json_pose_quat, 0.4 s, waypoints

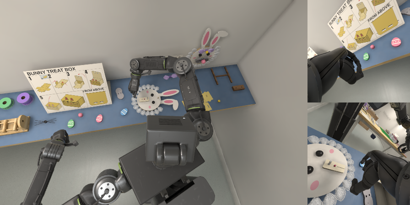R 493 -114 93, -3 0 -100, -74 67 2, 32, tips 12 8 91, 13 70 91, 5 37 62, -8 34 55, -18 33 50. L 395 349 150, 0 0 -100, -100 0 0, 0, tips 14 -34 89, 17 -43 91, 6 -37 57, -8 -35 51, -18 -34 46. Base. Camera 51 79 1019, 32 -25 -91, -50 -86 7
{"right": {"position": [0.493, -0.114, 0.093], "rotation": [0.012, 0.403, -0.915, -0.008], "gripper": 0.032, "thumb": [0.012, 0.008, 0.091], "index": [0.013, 0.070, 0.091], "middle": [0.005, 0.037, 0.062], "ring": [-0.008, 0.034, 0.055], "little": [-0.018, 0.033, 0.050]}, "left": {"position": [0.395, 0.349, 0.150], "rotation": [0.001, -0.706, 0.708, 0.000], "gripper": 0.000, "thumb": [0.014, -0.034, 0.089], "index": [0.017, -0.043, 0.091], "middle": [0.006, -0.037, 0.057], "ring": [-0.008, -0.035, 0.051], "little": [-0.018, -0.034, 0.046]}, "base": [0.000, 0.000, 0.000]}

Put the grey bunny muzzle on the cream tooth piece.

{"right": {"position": [0.554, -0.062, 0.069], "rotation": [0.005, 0.137, -0.991, -0.005], "index": [0.012, 0.070, 0.091], "ring": [-0.008, 0.034, 0.056], "little": [-0.018, 0.033, 0.049]}, "left": {"position": [0.394, 0.349, 0.150], "thumb": [0.015, -0.036, 0.089], "index": [0.017, -0.042, 0.090], "middle": [0.006, -0.037, 0.056], "ring": [-0.009, -0.035, 0.050], "little": [-0.018, -0.034, 0.045]}}
